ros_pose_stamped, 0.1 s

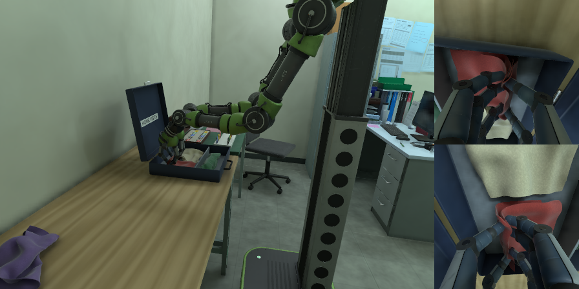R 622 -31 871, 0 11 -99, -100 0 0, 0, tips 0 -11 145, 12 5 145, -12 4 147. L 622 53 871, 0 -10 -100, 100 2 0, 0, tips 0 5 143, 12 -11 142, -12 -5 148. Base. Camera 224 1187 1356, 15 -94 -31, -98 -17 5
right_pose: {position: {x: 0.6224, y: -0.0310, z: 0.8707}, orientation: {x: -0.706, y: 0.707, z: 0.037, w: 0.037}}
right_gripper: {position: 0.0000}
right_thumb: {thumb_x: 0.0000, thumb_y: -0.0114, thumb_z: 0.1447}
right_index: {index_x: 0.0115, index_y: 0.0054, index_z: 0.1446}
right_middle: {middle_x: -0.0115, middle_y: 0.0039, middle_z: 0.1475}
left_pose: {position: {x: 0.6221, y: 0.0530, z: 0.8714}, orientation: {x: 0.701, y: 0.712, z: -0.033, w: 0.036}}
left_gripper: {position: 0.0000}
left_thumb: {thumb_x: 0.0000, thumb_y: 0.0047, thumb_z: 0.1433}
left_index: {index_x: 0.0115, index_y: -0.0114, index_z: 0.1421}
left_middle: {middle_x: -0.0115, middle_y: -0.0054, middle_z: 0.1479}
base: {forward: 0.0000, left: 0.0000, turn_left: 0.000}

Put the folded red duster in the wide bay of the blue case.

right_pose: {position: {x: 0.6281, y: -0.0305, z: 0.8613}, orientation: {x: -0.705, y: 0.707, z: 0.036, w: 0.039}}
right_thumb: {thumb_x: 0.0000, thumb_y: 0.0184, thumb_z: 0.1265}
right_index: {index_x: 0.0115, index_y: -0.0139, index_z: 0.1343}
right_middle: {middle_x: -0.0115, middle_y: -0.0228, middle_z: 0.1315}
left_pose: {position: {x: 0.6287, y: 0.0533, z: 0.8615}, orientation: {x: 0.701, y: 0.712, z: -0.033, w: 0.037}}
left_thumb: {thumb_x: 0.0000, thumb_y: -0.0206, thumb_z: 0.1271}
left_index: {index_x: 0.0115, index_y: -0.0038, index_z: 0.1389}
left_middle: {middle_x: -0.0115, middle_y: 0.0233, middle_z: 0.1320}
